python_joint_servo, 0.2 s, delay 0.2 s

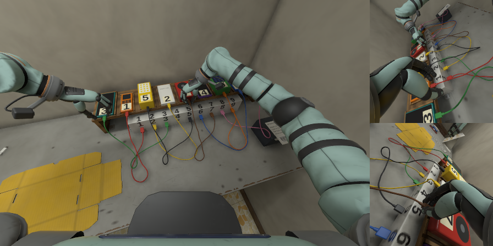R joints 74 31 -50 69 125 -91 -25, 536 -19 133, -1 0 -100, -13 99 1, 6, tips 14 29 105, 22 46 106, 6 49 105. L joints 56 104 -46 124 136 -59 -11, 389 282 217, -1 0 -100, -52 86 0, 28, tips 13 -19 105, 20 -60 105, 6 -60 106. Torso joints 266. Base. Head 0 48. Camera 122 2 534, 59 0 -81, 0 -100 0
right.servo_j([1.298, 0.543, -0.876, 1.212, 2.182, -1.586, -0.436])
right.gripper.move(0.006)
right.move_thumb(0.014, 0.029, 0.105)
right.move_index(0.022, 0.046, 0.106)
right.move_middle(0.006, 0.049, 0.105)
left.servo_j([0.977, 1.813, -0.808, 2.171, 2.370, -1.024, -0.198])
left.gripper.move(0.028)
left.move_thumb(0.013, -0.019, 0.105)
left.move_index(0.020, -0.060, 0.105)
left.move_middle(0.006, -0.060, 0.106)
torso.move(0.266)
base.move(0.000, 0.000, 0.000)
head.move(-0.001, 0.839)

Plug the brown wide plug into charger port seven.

right.servo_j([1.302, 0.539, -0.875, 1.195, 2.184, -1.591, -0.445])
right.gripper.move(0.000)
right.move_thumb(0.019, 0.054, 0.094)
right.move_index(0.016, 0.030, 0.099)
right.move_middle(0.004, 0.039, 0.100)
left.servo_j([0.978, 1.810, -0.808, 2.168, 2.368, -1.027, -0.196])
